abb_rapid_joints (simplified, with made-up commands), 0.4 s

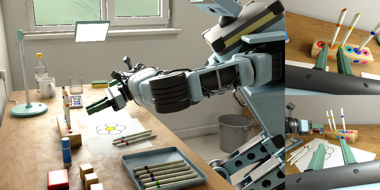R joints 61 18 -16 100 -93 54 -48, 600 -67 129, 41 91 -6, 91 -41 -1, 34. L joints 117 37 -99 113 13 -93 -76, 640 210 111, 87 32 -38, 36 -93 4, 21. Torso joints 291. Base. Camera 363 1164 461, 9 -95 -29, -100 -9 -1
T_ROB_R: MoveAbsJ [60.6,18.1,-16.5,100.5,-93.3,53.7,-48.1], v10, fine, tool0;
T_ROB_R: g_MoveTo 34.5;
T_ROB_L: MoveAbsJ [117.2,37.4,-98.5,113.1,12.6,-93.0,-76.1], v10, fine, tool0;
T_ROB_L: g_MoveTo 20.8;
Set_torso [290.7];
Set_base [0.0,0.0,0.0];

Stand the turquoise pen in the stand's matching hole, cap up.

T_ROB_R: MoveAbsJ [60.8,18.2,-16.5,100.6,-93.4,53.7,-47.9], v10, fine, tool0;
T_ROB_L: MoveAbsJ [115.8,38.7,-83.8,113.7,51.2,-98.2,-78.0], v200, fine, tool0;
T_ROB_L: g_MoveTo 16.8;
Set_torso [289.8];
Set_base [0.1,0.0,0.0];
